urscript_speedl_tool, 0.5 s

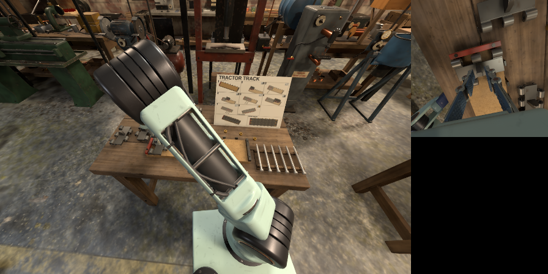R -248 563 455, -1 100 0, 8 0 100, 30. Base. Camera 641, 0 77 64, 100 0 0

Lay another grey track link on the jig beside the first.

speedl(in_tool([0.000, 0.000, -0.099, 0.01, 0.00, 0.00]), a=5)
rq_move(200)
set_base([0.000, 0.000, 0.000])
